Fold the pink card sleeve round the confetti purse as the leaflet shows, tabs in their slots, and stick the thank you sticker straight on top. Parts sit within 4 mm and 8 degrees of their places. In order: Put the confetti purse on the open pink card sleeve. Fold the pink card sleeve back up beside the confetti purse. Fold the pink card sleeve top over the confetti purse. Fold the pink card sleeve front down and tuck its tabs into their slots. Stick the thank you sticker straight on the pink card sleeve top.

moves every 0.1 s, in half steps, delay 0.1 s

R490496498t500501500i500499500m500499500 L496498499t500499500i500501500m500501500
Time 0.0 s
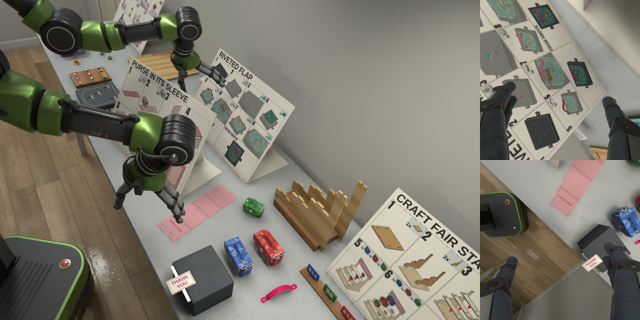C543 R466663377500600500599500488126t500425646i512574647m488574647e402576370 L485662511547588511412545514126t500575645i512426647m488426647e390611486

R495508503501506494500t500509500i500491500m500491500e490524498 L494498509500508498500t500491500i500509500m500509500
R502530509501516486500t500512500i500488500m500488500e476556499 L489498522500520498500t500488500i500512500m500512500
R504558517503530478500t500511500i500489500m500489500 L480500543502538499500t500489500i500511500m500511500
R505580524503544470500t500510499i500490499m500490499 L472502559504552501500t500489500i500511500m500511500
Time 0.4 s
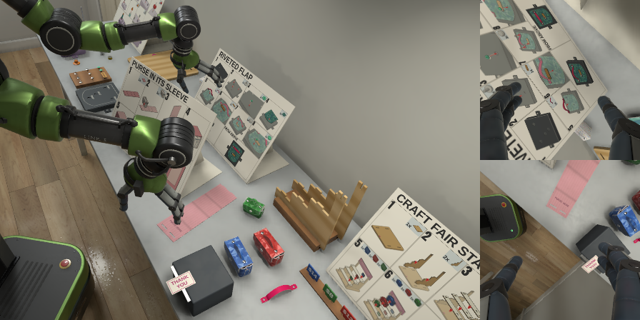C543 R467666378504600500598496483112t500435646i512564647m488564647e400580370 L485663514548587508413546521113t500566646i512436647m488436647e389612487

R491586529507554471500t500511500i500489500m500489500 L461506573505562505500t500489500i500511500m500511500
R468578532510560474500t500502500i500499500m500499500 L453510579507564512500t500489500i500511500m500511500
R442560530515562479500t500501500i500499500m500499500 L445514578510564517500t500489500i500511500m500511500
R412538525516558483500t500503500i500498500m500498500 L438516574514562520500t500489500i500511500m500511500
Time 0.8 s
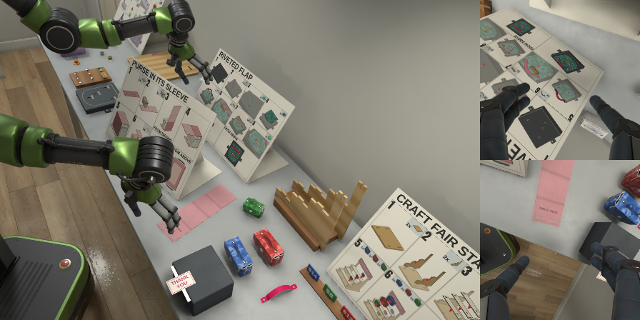C543 R466680383520598500586482453095t500443646i512556647m488556647e388601369 L478664526544589493425541551088t500553646i512448647m488448647e385614493

R391516518519552488500t500516500i500487500m500487500 L433518569517562522500t500489500i500511500m500511500
R374498514519548490500t500503500i500497500m500497500 L427522569519564523500t500494500i500505500m500505500
R366488510520544494500t500506500i500495500m500495500 L424524571519566523500t500493499i500506499m500506499
R363480507519540498500t500496500i500502500m500502500 L421526574519568523500t500497500i500503500m500503500
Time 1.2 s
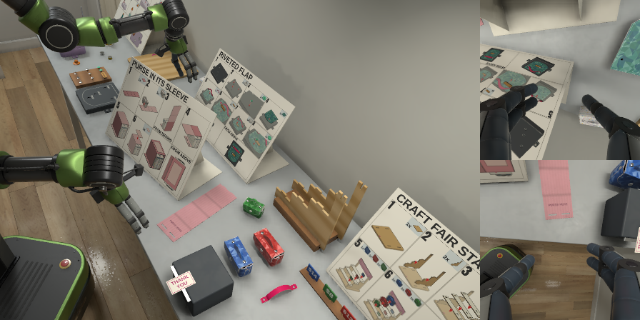C543 R448683387528596502565483426081t500451646i512549647m488549647e361623368 L467668539529595488446526580067t500542646i512458647m488458647e381615497

R365476506519536504500 L423526575519568523500t500493499i500506499m500506499
R374474504517530506500 L420528572521568525500t500483497i500514499m500514499
R389476501515526507500 L421526566521568525500t500495500i500504500m500504500
R410478500513520507500 L422524554519564525500t500503501i500499501m500499501
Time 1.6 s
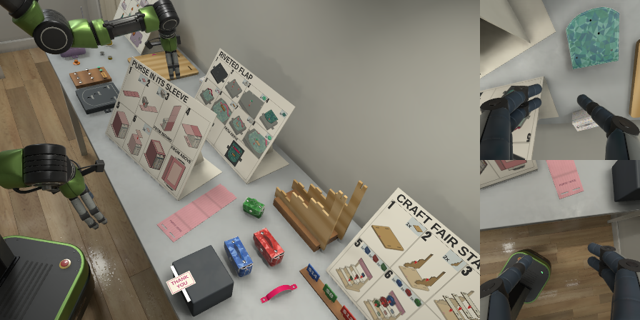C543 R425679388527596506549492413084t500449646i512550647m488550647e335633366 L453673552510599491480511597047t500531644i512467646m488467646e375619499

R433484499509514506500 L427522541517558522500i500494501m500494501
R461490499505508503500 L437518523514546518500
R482496498 L453514508509534512500
L471506500506520508500
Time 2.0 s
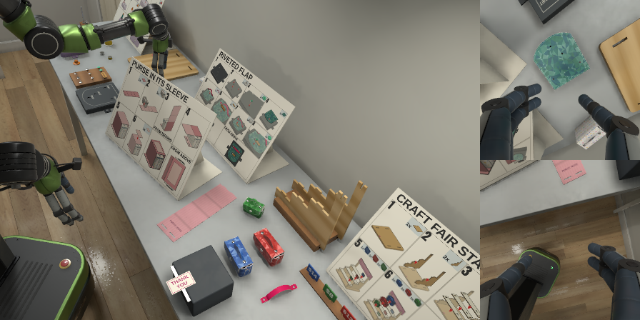C543 R414676388525596509541498409084t500449646i512550647m488550647e323635365 L441677559496600499512501599057t500537646i512464647m488463647e368623498

hold
hold
hold
L496498499
hold
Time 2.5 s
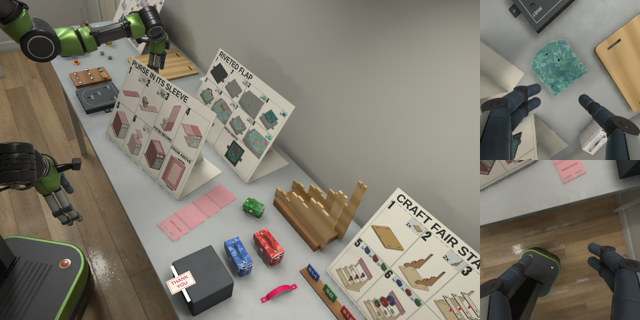C543 R414676388525596509541498409084t500449646i512550647m488550647e322635365 L439678559493600501519500598057t500538646i512463647m488463647e365625496

hold
R497498497 L495496497
hold
R497498497
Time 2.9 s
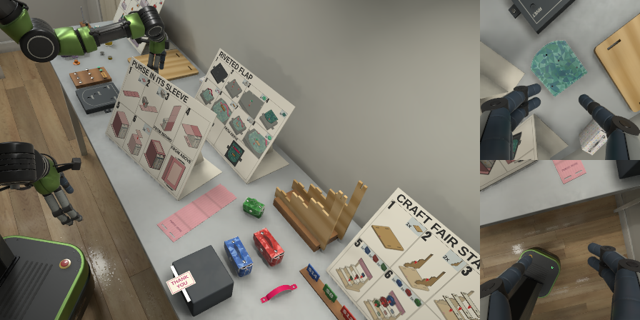C543 R414676388525596509541498409084t500449646i512550647m488550647e322635365 L438678559493600501518500598057t500538646i512463647m488463647e365625496

hold
hold
B502503500
B508512500
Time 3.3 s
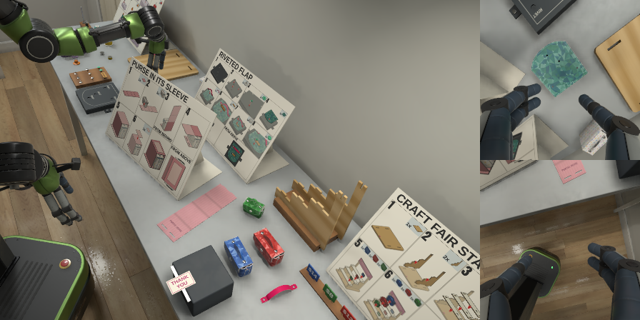C543 R414676388525596509541498409084t500449646i512550647m488550647e322635365 L438678559493600501518500598057t500538646i512463647m488463647e364625496

B516524500
B524535500
B530543500
B533548500
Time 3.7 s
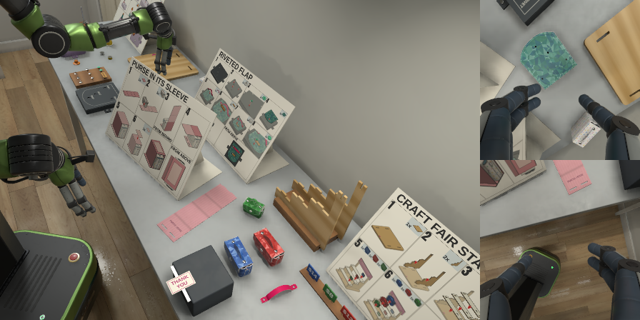C543 R422676398525596510541498409084t500449646i512550647m488550647e329635373 L447677568493600502518499598057t500538646i512463647m488463647e372625505

B534548500
B531545500
B526538500
B519528500
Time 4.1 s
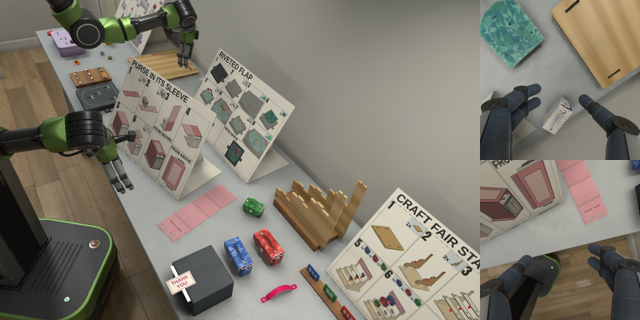C543 R441677418524597509541498409084t500449646i512550647m488550647e346635392 L465679588493600501518500598057t500538646i512463647m488463647e388625523

L490490491500500498500 B511515500
R492498492
hold
hold
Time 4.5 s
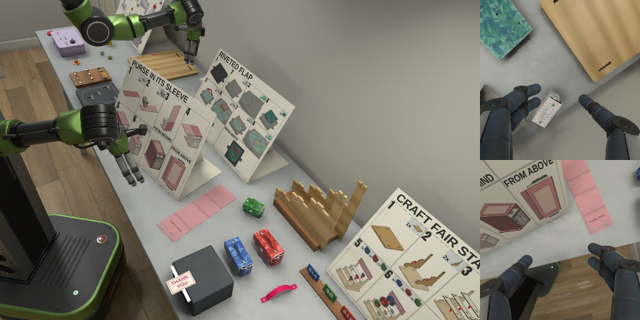C543 R444676422525597509541498409084t500449646i512550647m488550647e352635399 L468678593493600501518500598057t500538646i512463647m488463647e394626530

hold
hold
hold
L501500502
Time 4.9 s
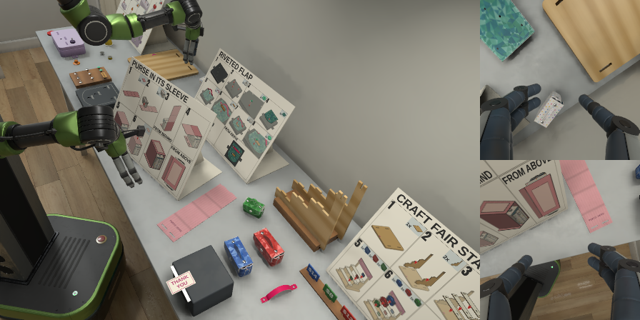C543 R444676422525596509541498409084t500449646i512550647m488550647e352635399 L468678592493600501518500598057t500538646i512463647m488463647e394625530

hold
hold
hold
hold
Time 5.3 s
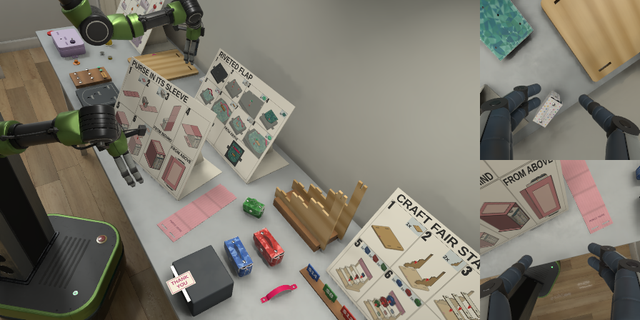C543 R444676422525596509541498409084t500449646i512550647m488550647e352635399 L468678593493600501518500598057t500538646i512463647m488463647e394625530

hold
L514508491500512500500t500499500i500501500m500501500
L529516480500524500500
L551526467500540500500
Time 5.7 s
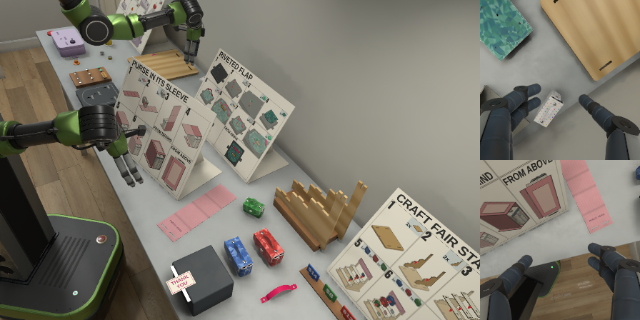C543 R444676422525596509541498409084t500449646i512550647m488550647e352635399 L470679592493600501522500598057t500537646i512463647m488463647e394625530

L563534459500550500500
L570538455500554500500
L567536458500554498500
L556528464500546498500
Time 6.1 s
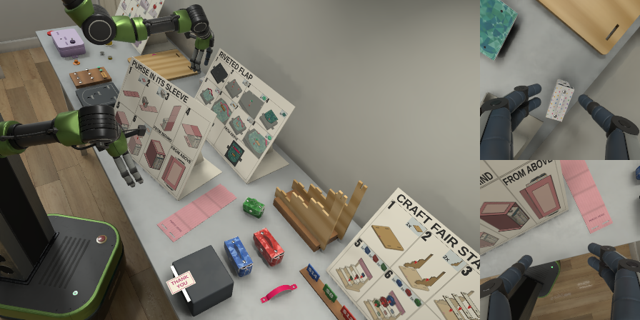C543 R444676422525596509541498409084t500449646i512550647m488550647e352635399 L480685585493600503549501587056t500537646i512464647m488464647e398624529

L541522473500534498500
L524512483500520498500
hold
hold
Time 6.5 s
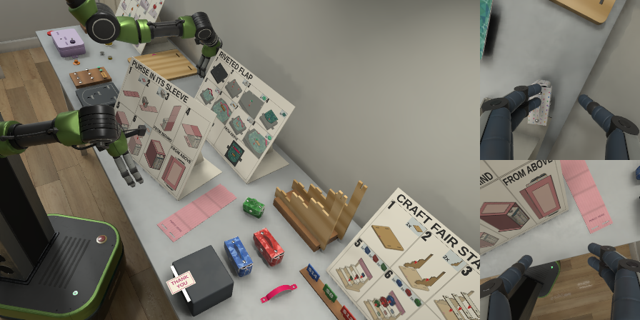C543 R444676422525596509541498409084t500449646i512550647m488550647e352635399 L488689581494600505564500576056t500537646i512464647m488464647e401622529

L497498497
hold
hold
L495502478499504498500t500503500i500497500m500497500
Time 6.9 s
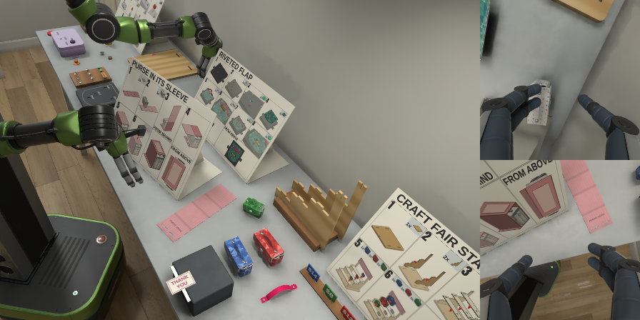C543 R444676422525596509541498409084t500449646i512550647m488550647e352635399 L488689581495600505565500576056t500537646i512464647m488464647e401622529

L493506459497508497500
L491514442495510495500
L490520438495510495500
L491530451495508495500
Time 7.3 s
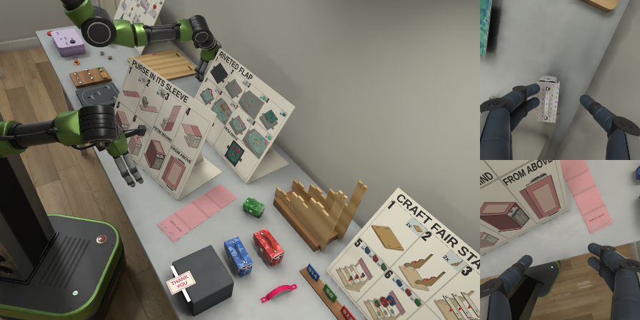C543 R444676422525596509541498409084t500449646i512550647m488550647e352635399 L487691574497600503568500573061t500539646i512461647m488461647e399624526

L495538470
L497540487
L497542495
L498540500
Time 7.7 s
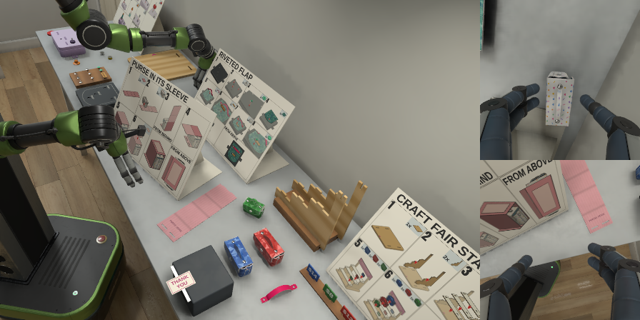C543 R444676422525596509541498409084t500449646i512550647m488550647e352635399 L486697569498600501570500571061t500540646i512461647m488461647e396626524

L498536500
L498522500
hold
hold
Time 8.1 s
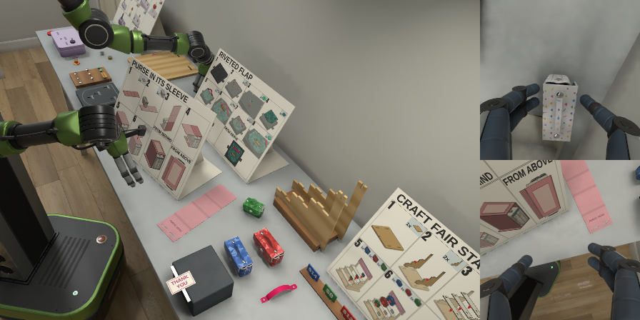C543 R444676422525596509541498409084t500449646i512550647m488550647e352635399 L487703569498600501570500571061t500540646i512461647m488461647e397625525

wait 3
L499498498
hold
hold
Lt500492500i500508500m500508500
Lt500488500i500512500m500512500
L498498500t500488500i500512500m500512500
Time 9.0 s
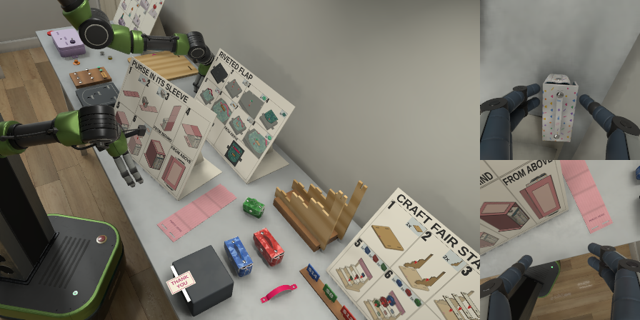C543 R444676422525596509541498409084t500449646i512550647m488550647e352635399 L487703569499600501570500571055t500536646i512464647m488464647e397625525

Lt500487500i500513500m500513500
Lt500494500i500505500m500505500
Lt500493498i500505499m500505499
Lt500487495i500509497m500509497
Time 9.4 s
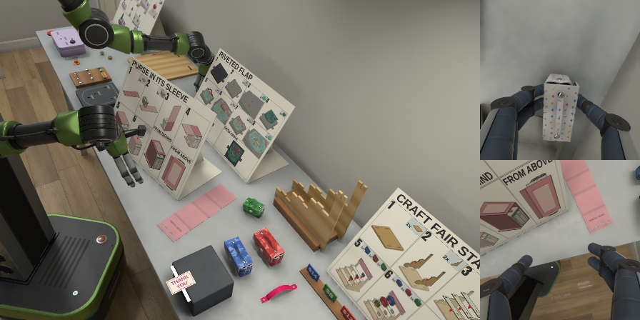C543 R444676422525596509541498409084t500449646i512550647m488550647e352635399 L487703569499600501570500571038t500528647i512472648m488473648e398625525

Lt500483493i500513495m500513495
L498488500t500484494i500513496m500513496
L496470501t500483495i500515496m500515496
L487454503
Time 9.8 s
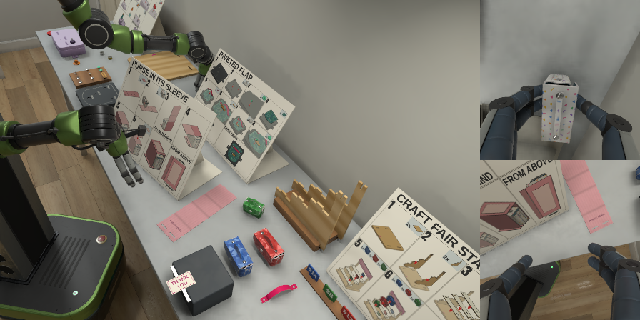C543 R444676422525596509541498409084t500449646i512550647m488550647e352635399 L487702570498600501570500571036t500526645i512473647m488473647e397625525

L477444509
L470446514
L470452514
L477466511
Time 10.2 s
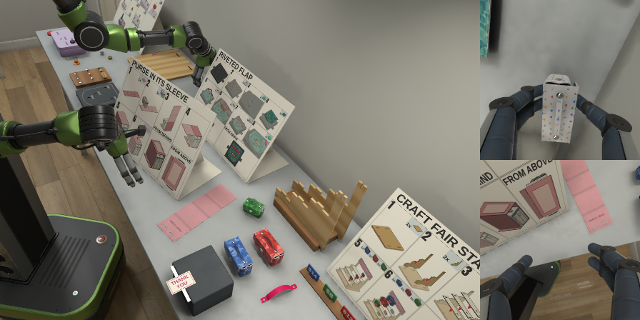C543 R444676422525596509541498409084t500449646i512550647m488550647e352635399 L483694571499600501570500571036t500526645i512473647m488473647e393627524

L487480505
hold
hold
hold
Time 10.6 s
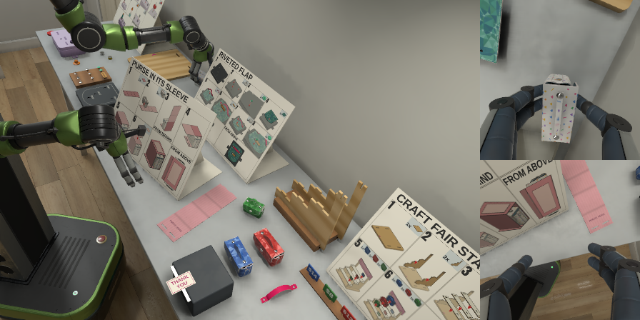C543 R444676422525596509541498409084t500449646i512550647m488550647e352635399 L481691572499600501570500571036t500526645i512473647m488473647e391628523

L481480494504500501500
L460458489505498503500
L438432475507498506500
L424414464507496506500
L422404447506494508500
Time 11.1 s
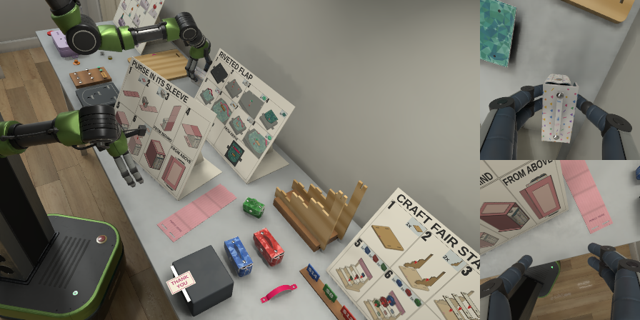C543 R444676422525596509541498409084t500449646i512550647m488550647e352635399 L476685571497600504569499572036t500526645i512473647m488473647e386630521

L425398433504492509500
L436396420
L447396410499494506500
L459400400498496501500
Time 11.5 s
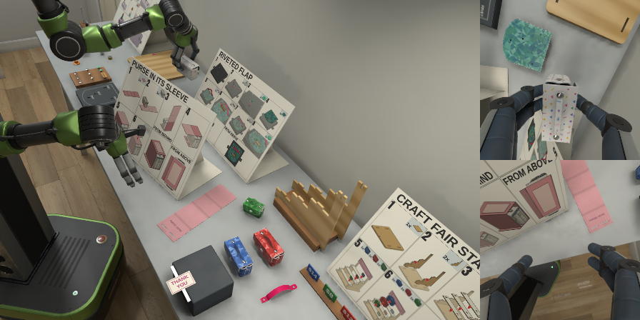C543 R444676422525596509541498409084t500449646i512550647m488550647e352635399 L464668561493600507567499574036t500526645i512473647m488473647e377633515

L469400394496496499500
L478402390497500495500
L485402388498502489500
L488408384497504485500
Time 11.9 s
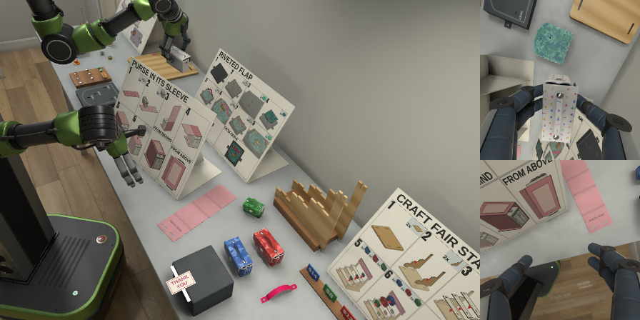C543 R444676422525596509541498409084t500449646i512550647m488550647e352635399 L458651543494600506566499575036t500526645i512473647m488473647e374634512

L489412380496504483500
L488420376492504480500
L484426373491504477500
L477442369485502474500
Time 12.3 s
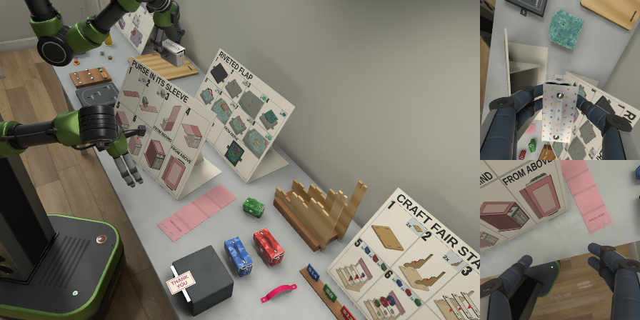C543 R444676422525596509541498409084t500449646i512550647m488550647e352635399 L456636523505600505567493574036t500526645i512473647m488473647e374634508

L469458366479498475500
L459486365469490476500
L450512369462482479500
L441546382454472485500
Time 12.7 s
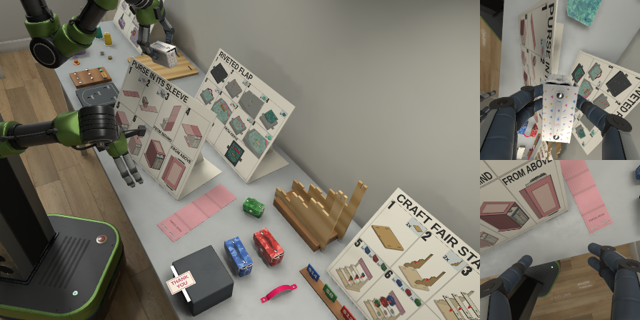C543 R444676422525596509541498409084t500449646i512550647m488550647e352635399 L452628501520598494565491576036t500526645i512473647m488473647e369635505

L436570397450462493500
L433590415447452500500
L430600429447446506500
L431602443448442513500
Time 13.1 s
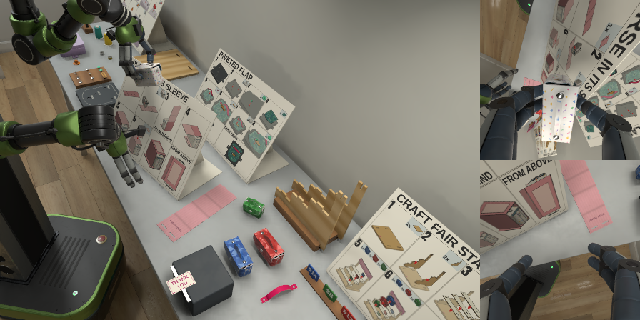C543 R444676422525596509541498409084t500449646i512550647m488550647e352635399 L442638481530592474548510587036t500526645i512473647m488473647e354635510

L433600454449438515500
L437590463451436517500
L440582468452436520500
L443572472456436523500
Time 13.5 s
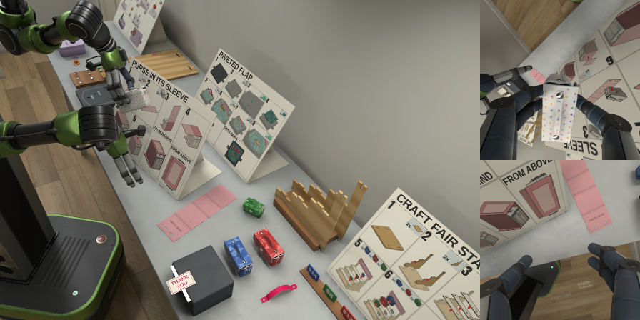C543 R444676422525596509541498409084t500449646i512550647m488550647e352635399 L431655472536584459513539591036t500526645i512473647m488473647e339633519

L446564475459436525500
L452556479463434528500
L455552481464434531500
L459546482468432532500
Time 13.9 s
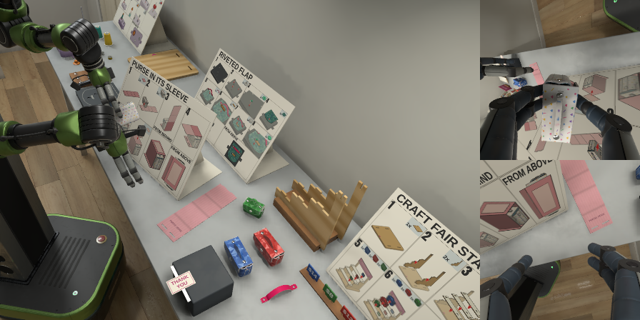C543 R444676422525596509541498409084t500449646i512550647m488550647e352635399 L422666467542578453473560576036t500526645i512473647m488473647e332630524

L460542485472432534500
L465536484475432535500
L469534485477432538500
L473530484481432539500
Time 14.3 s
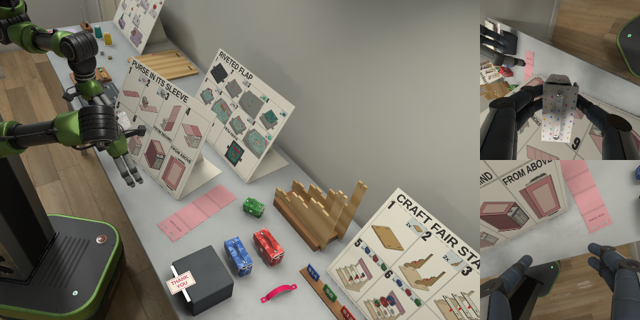C543 R444676422525596509541498409084t500449646i512550647m488550647e352635399 L416674464545578458436562545036t500526645i512473647m488473647e330629526

L477528484483432539500
L479524483486432542500
L481522483490434543500
L483520484491434547500
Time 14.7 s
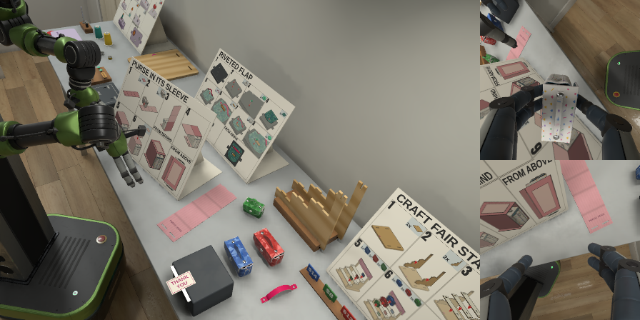C543 R444676422525596509541498409084t500449646i512550647m488550647e352635399 L412679462542585467412546507036t500526645i512473647m488473647e332630525

L485516484495436548500
L489514487497440549500
L491510488497448547500
L494508492497458540500
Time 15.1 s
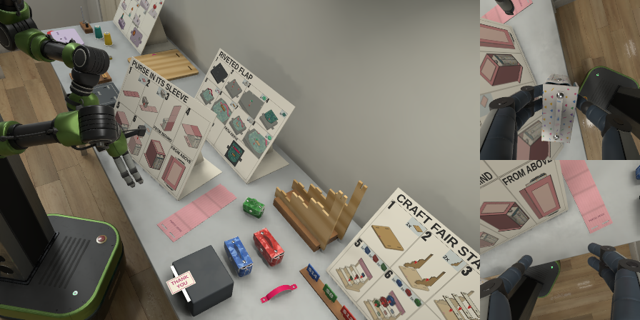C543 R444676422525596509541498409084t500449646i512550647m488550647e352635399 L409683459527594478407520470036t500526645i512473647m488473647e337632521

L495504495497470532500
L497502497498482518500
hold
hold
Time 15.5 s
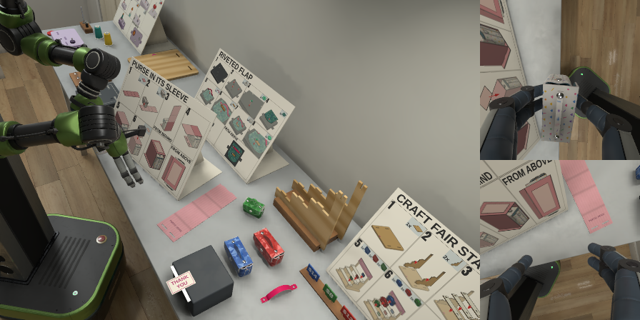C543 R444676422525596509541498409084t500449646i512550647m488550647e352635399 L408684458512597480413501451036t500526645i512473647m488473647e340633517

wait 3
L498500501
hold
L498500501
L498500501
hold
hold
B501498501
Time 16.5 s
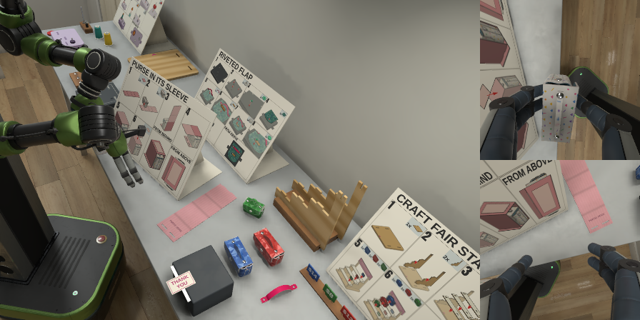C543 R444676422525596509541498409084t500449646i512550647m488550647e352635399 L408684458511597480413500450036t500526645i512473647m488473647e340633517

B505494503
B511487506
Lt500484496i500515496m500515496 B518479509
B524472513
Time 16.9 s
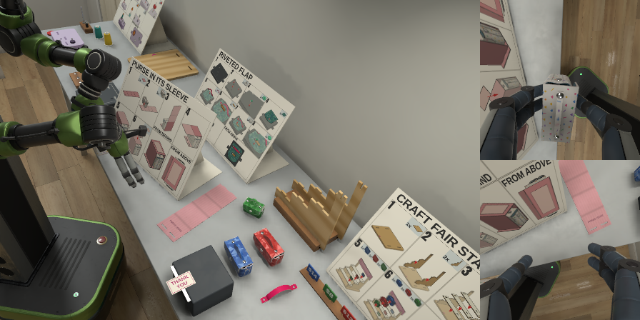C543 R446676421525596509542498409084t500449646i512550647m488550647e355635396 L409684457512597480414500449036t500526645i512473647m488473647e342633514

B529467516
L503500495501500502500 B533461518
B537457520
B540453522
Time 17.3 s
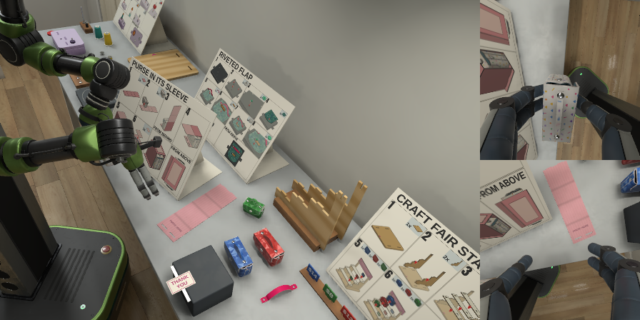C543 R458676410524596510546498411084t500449646i512550647m488550647e368635382 L420684444512597481416500446036t500527645i512473647m488473647e350633500

B542451524
B544449524
B546448525
B546447525
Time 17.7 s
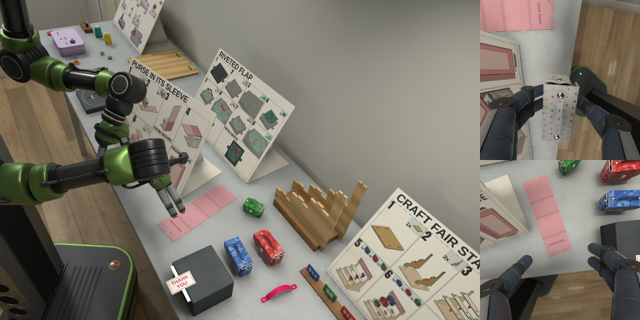C543 R477676396523596512552498415084t500449646i512550647m488550647e388635362 L436684428513597482420500440036t500527645i512473647m488473647e362633478

B545448525
B543450523
B540453522
B537457520
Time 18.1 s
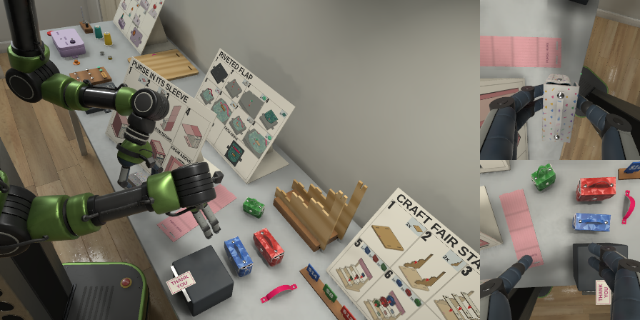C543 R498676382522596514558498419084t500449646i512550647m488550647e412635342 L456684411514598483425500434036t500527645i512473647m488473647e378633456

B533462518
B528467516
B523473513
B518479510
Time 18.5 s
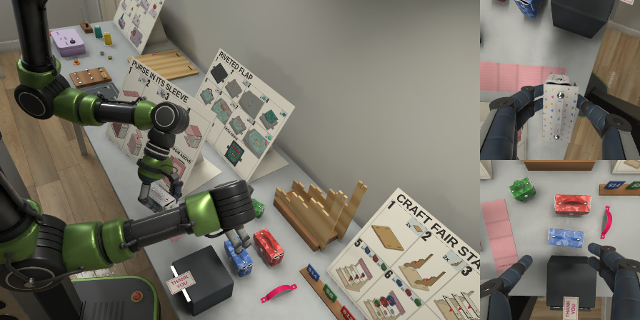C543 R515676373521596515563498422084t500449646i512550647m488550647e431635328 L471684399515598484429500430036t500527645i512473647m488473647e390633440

B512486506
B505493503
hold
hold
